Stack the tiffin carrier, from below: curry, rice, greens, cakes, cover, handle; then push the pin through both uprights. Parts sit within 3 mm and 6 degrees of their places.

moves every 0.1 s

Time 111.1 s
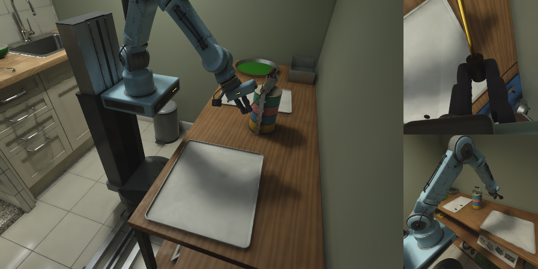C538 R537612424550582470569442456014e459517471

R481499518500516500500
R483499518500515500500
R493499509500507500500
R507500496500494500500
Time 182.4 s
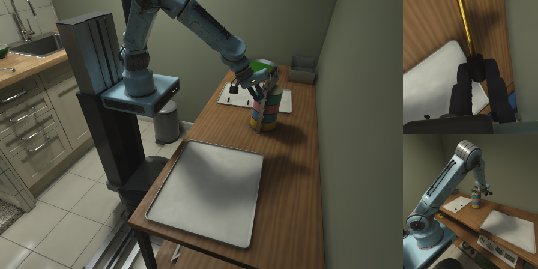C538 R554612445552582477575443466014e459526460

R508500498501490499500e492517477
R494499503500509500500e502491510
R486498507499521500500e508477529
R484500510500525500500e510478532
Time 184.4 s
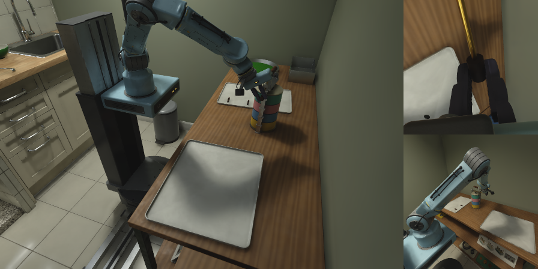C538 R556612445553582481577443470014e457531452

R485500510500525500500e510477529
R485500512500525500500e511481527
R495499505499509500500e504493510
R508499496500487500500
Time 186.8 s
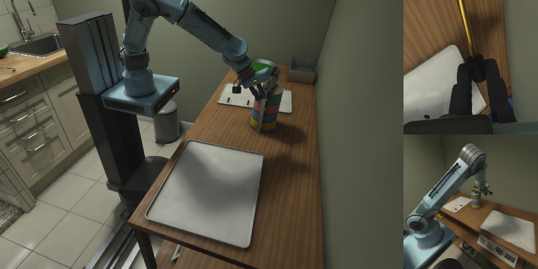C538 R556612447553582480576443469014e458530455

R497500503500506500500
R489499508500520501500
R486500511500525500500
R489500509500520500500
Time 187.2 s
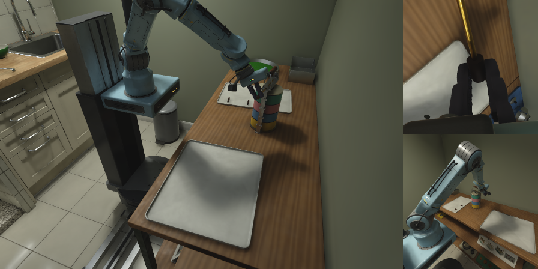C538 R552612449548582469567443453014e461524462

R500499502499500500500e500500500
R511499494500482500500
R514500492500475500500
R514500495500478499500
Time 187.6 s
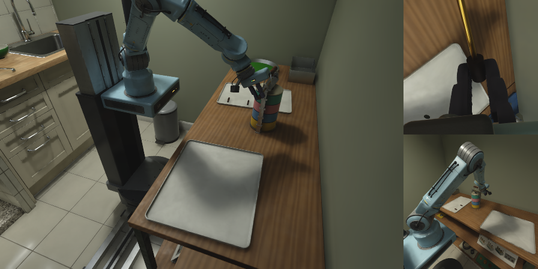C538 R555612447552582477575443465014e459528457

R504500500500494499500e501500501
R493500505500513500500e510479529
R487499510499523501500
R486500511499526501500
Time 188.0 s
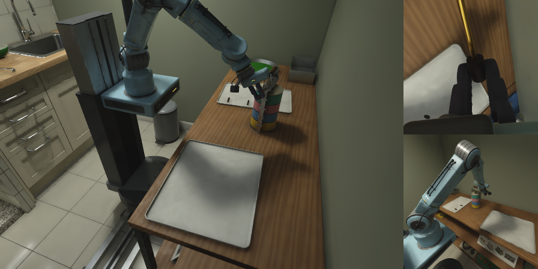C538 R554612448550582472570443458014e462523464

R493500506499513500500
R505500498500491500500
R512500493500478500500
R514499494500476500500
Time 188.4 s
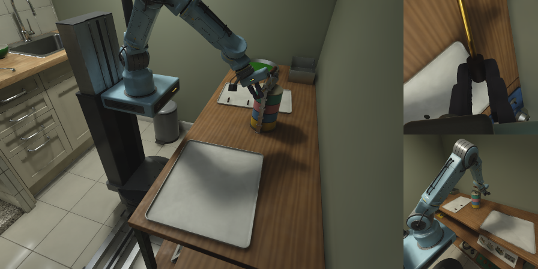C538 R554612448551582474572443461014e462523464

R511499497500482500500
R500500502500500499500e504494510
R490500507500518499500e516475544
R486499510499526501500
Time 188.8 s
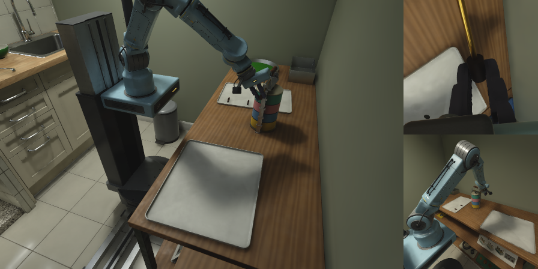C538 R555612448552582475572443462014e463522467

R488499510499523501500
R498500503499504500500
R509500496500484500500
R513501493500476500500e486518460
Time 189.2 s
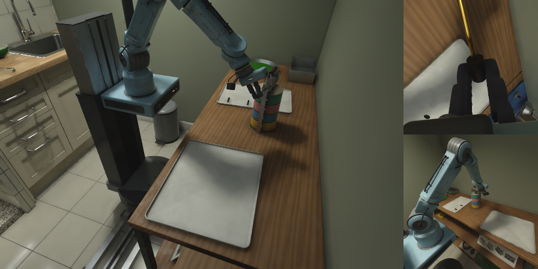C538 R553612449549582471570443456014e465520472

R514500494500475500500e483526452
R506499498500490500500
R495500504500510499500
R488499508499522500500e516476544
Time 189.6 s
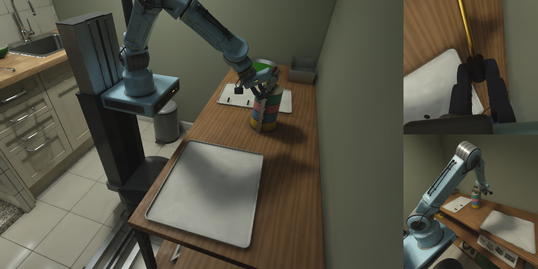C538 R556613448553582478574443465014e463523464

R487499510499525501500
R492499507499516501500
R503500500500495500500
R508500495501484500500
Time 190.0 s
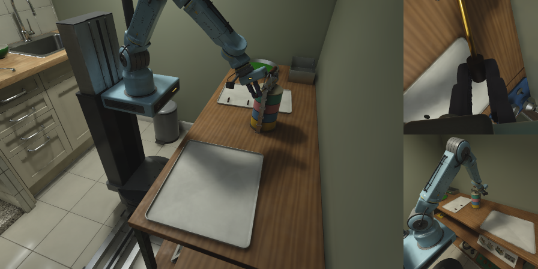C538 R553612450548582468567443453014e466519474

R506500497500489499500
hold
hold
hold
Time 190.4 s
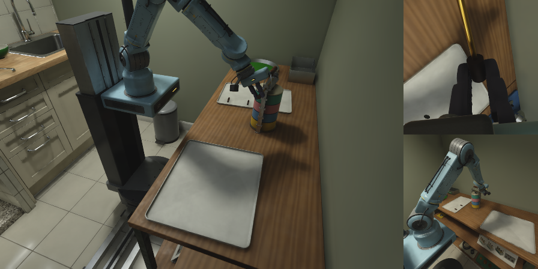C538 R554612449551582473571442460014e465520471

R500499501503500506500e496507486
R500499501506500511500
R500499502508500513500
R499499502509501515500
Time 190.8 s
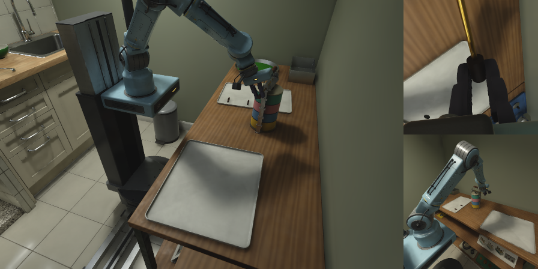C538 R554612449539590479578456457014e464525464

R499499502509501516500
R500499502509500516500
R500499502509500517500
R499499502510501517500
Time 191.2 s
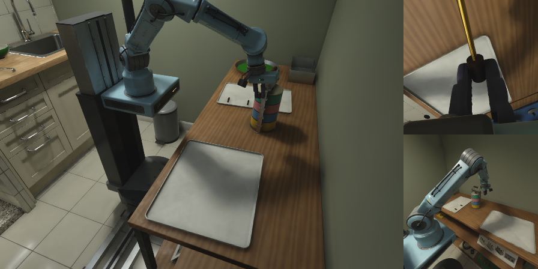C538 R554612450515598492586483452014e470532460

R499499502509501517500
R499498502509501517500
R500499502509501517500
R500499502509500517500
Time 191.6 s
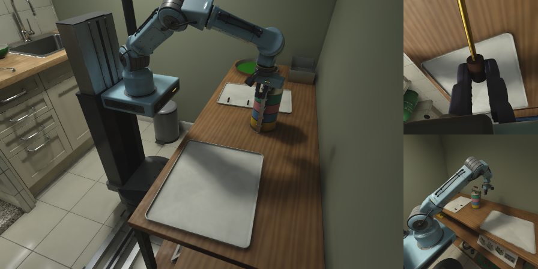C538 R553611450491599506587511452014e480540461

R500499502
R500500502497501497500
R500501502492501487500e478482495
R501501501491500484500
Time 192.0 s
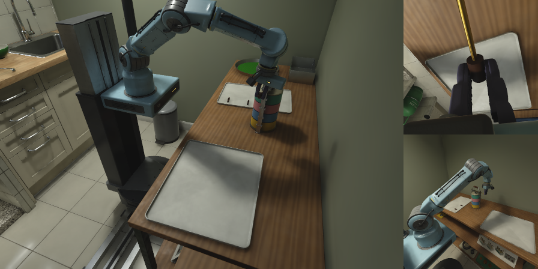C538 R553611450492600505587509451014e480540461

R501501501491500484500
R501501501491500484500
R502501501491500483500
R502500501491500483500
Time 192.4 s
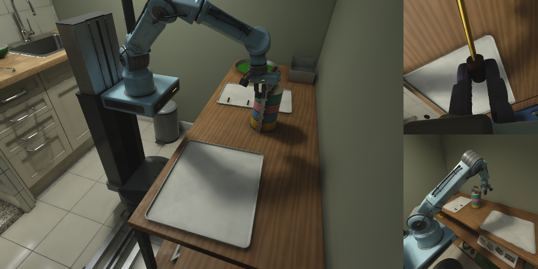C538 R554612450517598491586481452014e470532461

R501500501491500484500
R501500501491500483500e487483510
R501500501491500484500
R501500501491500485500
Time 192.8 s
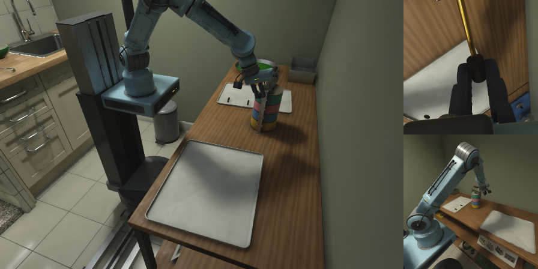C538 R554612449540589478577454456014e465524465

R501500502493499489500
R500500502500499499500
R500500502505499508500
R500500502508500513500
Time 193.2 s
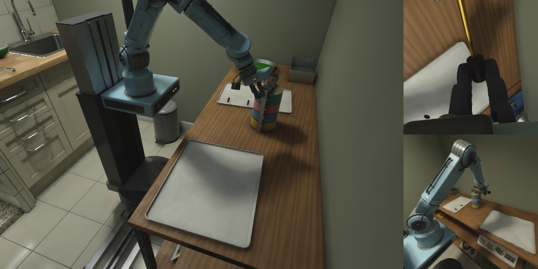C538 R555612450543587476576451458014e465523467

R499499502509501515500
R499499502509500516500
R499499502509500517500
R499499503510501517500
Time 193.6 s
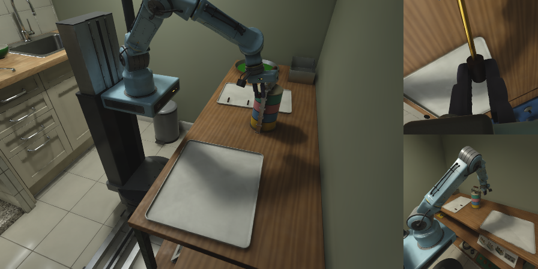C538 R554612450521597489585477453014e469530462

R500499503510501516500
R500499502509500516500
R500499502509500517500
R499499502509501517500
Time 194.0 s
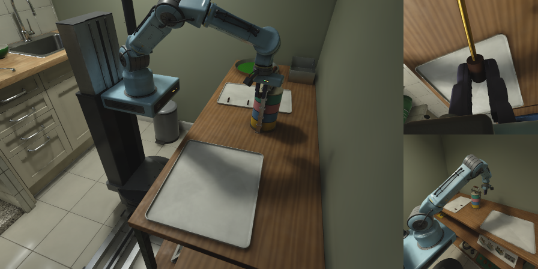C538 R553611450496600503587505452014e478538461

R499499502509501517500
R500499502504501509500
R501501502496501495500
R501501502491501486500
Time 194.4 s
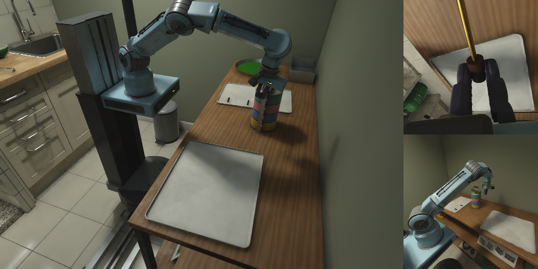C538 R553611451487599508586516451014e483542462

R501501502491500484500e474479495
R501501501491500484500
R501501501491500484500
R501500501491500483500
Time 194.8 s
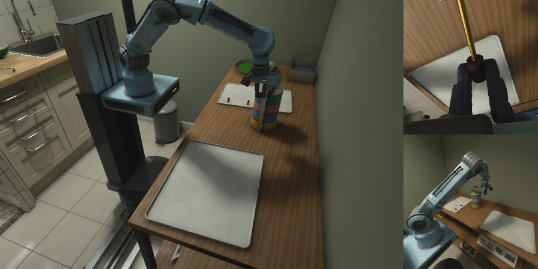C538 R554612450511599494586488451014e472533461

R502500501491499483500
R502500501491500483500
R502500502490500483500
R501500501491500484500e491485512
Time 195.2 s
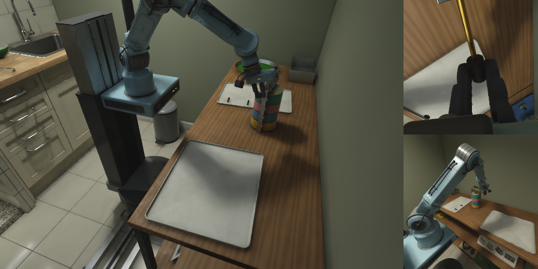C538 R555612450535591480579459455014e466525465

R501500502492499486500
R501500502495499490500
R500500503500499500500
R500499502505499509500
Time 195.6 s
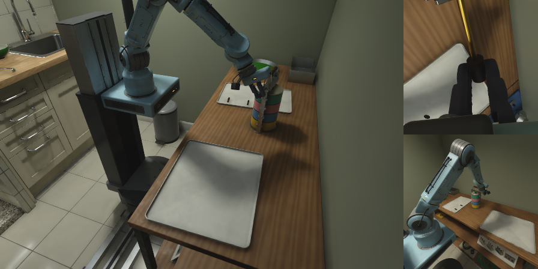C538 R555612450546585474574447459014e465522469

R500500502508500513500
R499499502509501515500
R499499502509501516500
R500499502509500516500
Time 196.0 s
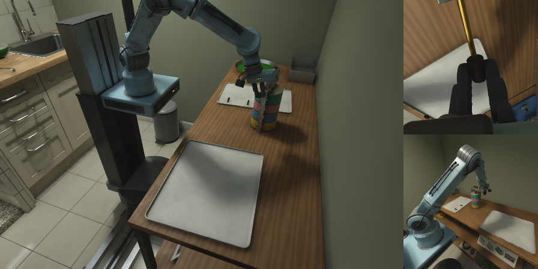C538 R554612451526595486583470453014e468528462

R500499502509500516500
R499499503509501517500
R499499503510501517500
R500499502509500517500
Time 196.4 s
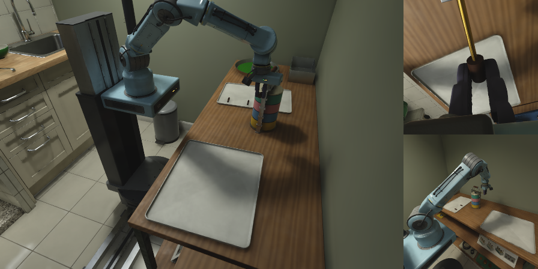C538 R554611451502600500587498451014e476536461

R500499502509500517500
R499499502509501516500
R500500502503501507500
R501501502496501494500
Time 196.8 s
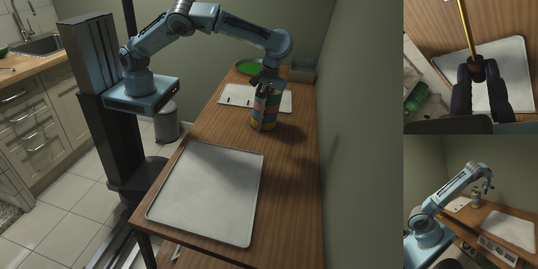C538 R554611451483598511586520452014e484543463

R500501502492501486500
R501501501491500484500
R501500501491500484500
R501500501490500483500
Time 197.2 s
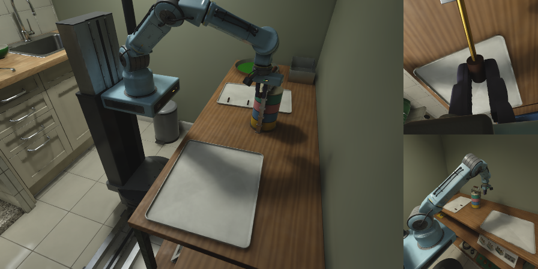C538 R554612451506600498587494451014e475534462

R502500501491500483500
R502500501491500484500
R502500501491500484500
R501500502491500483500e488484511
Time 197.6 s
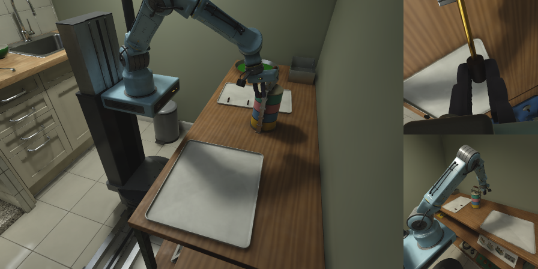C538 R555612451530594483582466454014e468526465

R501500501491499484500
R501500501492499486500
R501500502494499489500
R500500502497499494500
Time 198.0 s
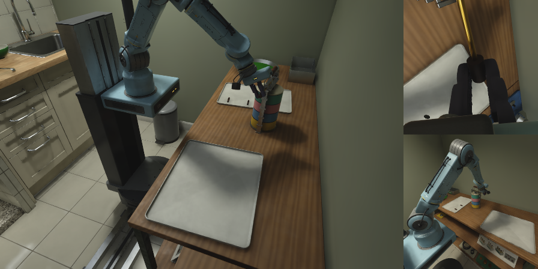C538 R555612450547584474573446459014e467520473

hold
R500500502500500499500
hold
hold
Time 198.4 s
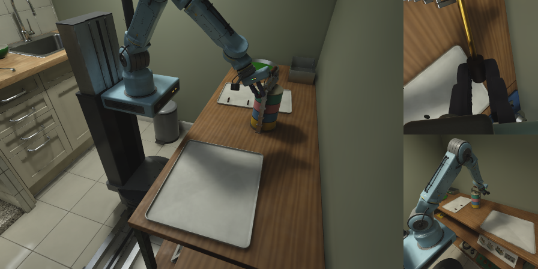C538 R555612451550582473571443460014e467519474

R500499502502499505500e496506485
R500499502505499511500
R500500501508500514500
R500499502509500515500
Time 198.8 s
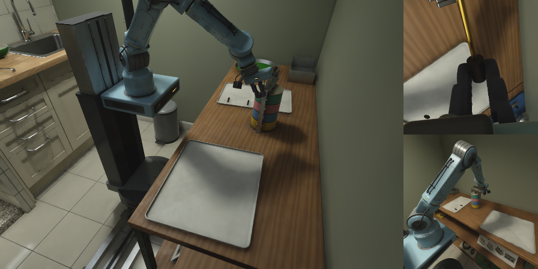C538 R555612451539590479578455457014e466524466

R499499502509500516500
R499499503509501516500
R499499503509501517500
R500499502509500517500
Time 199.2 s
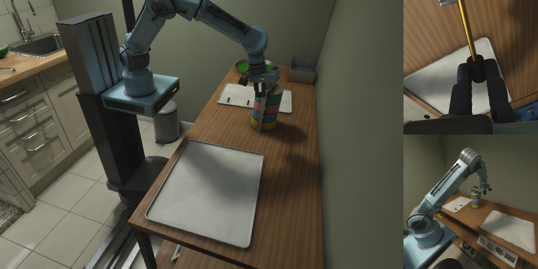C538 R554612451516598491586482452014e471531462

R500499502509500517500
R499499502509500517500
R499498502509501517500
R499498502508501517500
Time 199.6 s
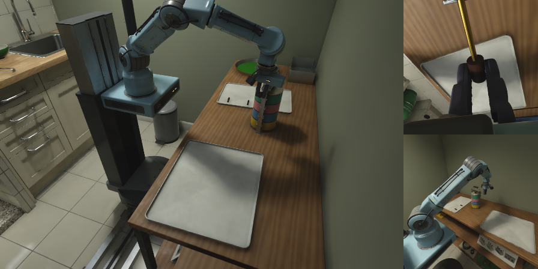C538 R554611452491599505587511452014e481540463

R500499502505500510500
R501501502498500498500
R501501502492501488500
R501501502491501484500
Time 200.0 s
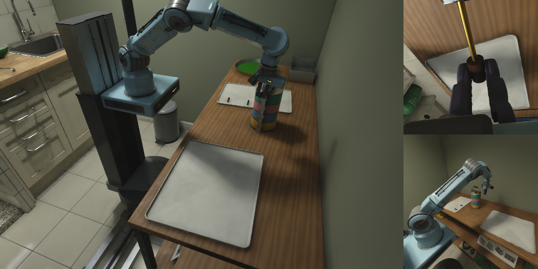C538 R554611452491600504587510452014e481539463

R501501501491500484500e475480496
R501501501491500484500
R501501501491500483500
R502501501491500483500
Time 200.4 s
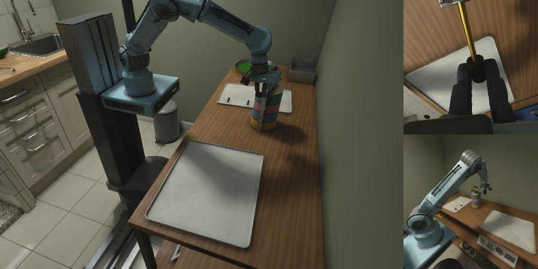C538 R555612451516598490586481452014e471531463

R502500501491500484500
R502500501491500484500
R501500501491499484500e490485512
R501500501492499485500
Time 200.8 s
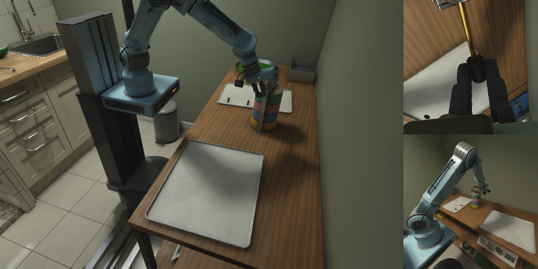C538 R556612451539589477578455457014e466524467

R501501502494499488500
R500500502499500498500
R499499503504500507500
R500500502507499513500
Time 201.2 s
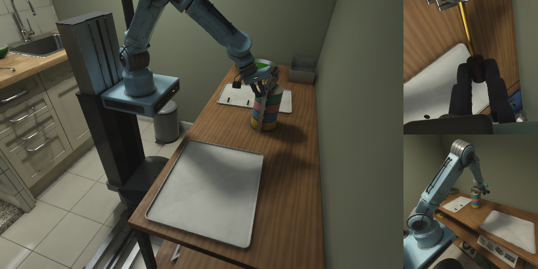C538 R556612451545586474575448459014e466522469

R500499502509500515500
R499499502510500516500
R499499502509500516500
R499499503509501516500
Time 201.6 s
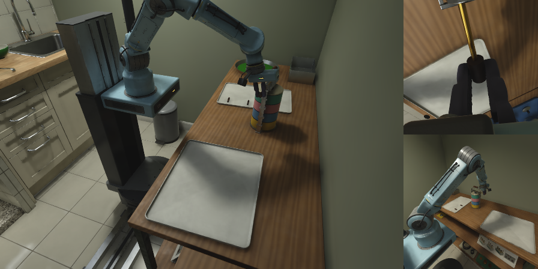C538 R555612452521597488585476454014e470529463

R499499503509501517500
R500499503509500517500
R500499502509500517500
R499499502509501517500
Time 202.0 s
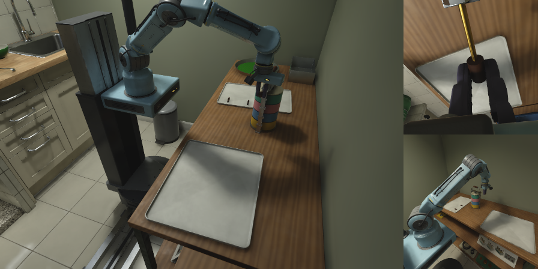C538 R554611452497600501588504452014e479537463

R499499502509501517500
R500499502
R501500502497500496500
R501501502492500487500
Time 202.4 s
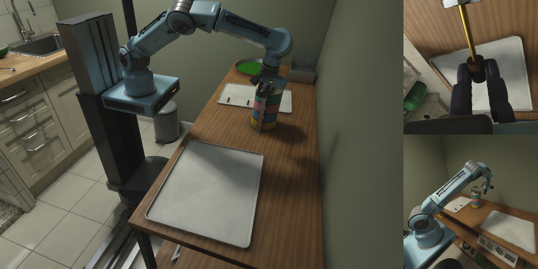C538 R555611452486599507587516453014e484541464

R501501502491501484500
R501501502491500484500
R501501501491500484500
R501501501491500483500
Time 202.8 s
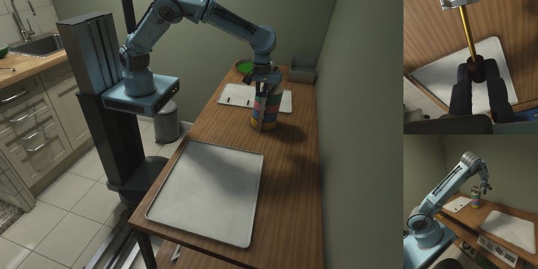C538 R555611452510599494587488452014e474532463

R501501501491500483500
R502500501491500484500
R502500501491499484500
R501500501491499484500e492484513
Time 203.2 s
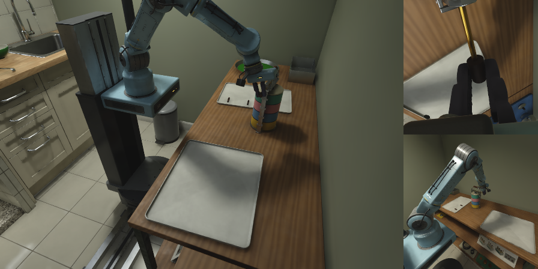C538 R556612452534592480581461456014e468525467

R501500502492500485500
R501500502494499488500
R500500502499499497500
R499499502504500508500
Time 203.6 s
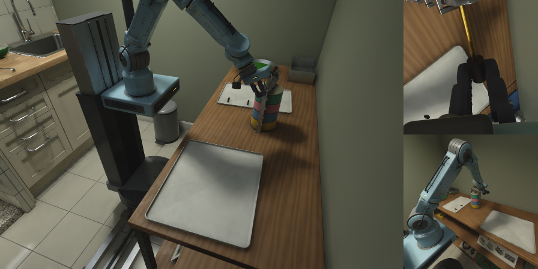C538 R556612452547584473574446460014e467520473

R500499501507500513500
R500499502509500515500
R499499502509500516500
R499499502509501516500
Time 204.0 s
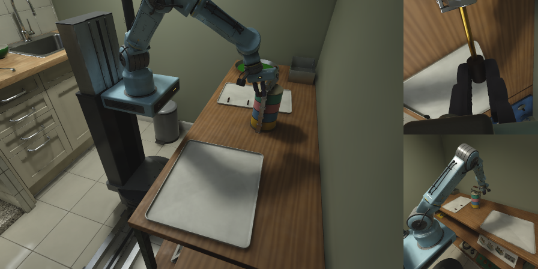C538 R555612452530594483583465456014e469527465

R499499502509501516500
R500499503510500517500
R500499502509500517500
R499499502509501517500
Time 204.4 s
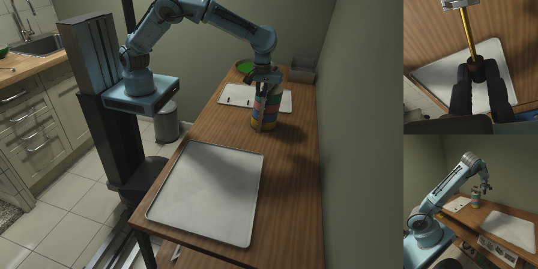C538 R555611452506600496588493453014e477534463

R499499502509501517500
R499499502509501517500
R500499502505501510500
R501500502498501497500
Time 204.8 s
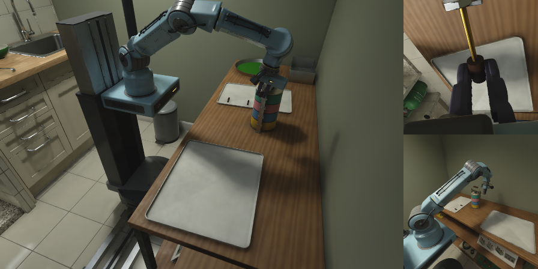C538 R555611453482598510586520453014e486543465

R501501502492501488500
R501501502491500484500
R501501502491500484500
R501501502491500483500
